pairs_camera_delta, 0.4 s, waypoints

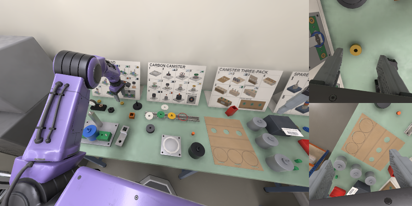R 393 49 261, 0 65 76, -58 -61 53, 94. L -250 -44 764, 0 66 75, -42 68 -60, 59. Base. Camera 647, 0 -65 -76

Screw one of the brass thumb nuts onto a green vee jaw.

R: position x=+0 y=+0 z=+0 rotation rx=-0.3 ry=-0.2 rz=-0.1 | L: position x=-12 y=+7 z=+31 rotation rx=+0.5 ry=+0.2 rz=+0.2
